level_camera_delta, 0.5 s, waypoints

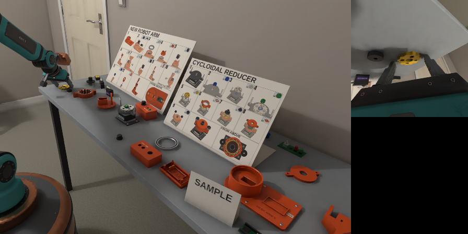R -587 492 1287, 7 79 60, -99 0 11, 74. Camera 508, 2 45 89, 100 -5 0

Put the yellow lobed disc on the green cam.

R500500500500500500473
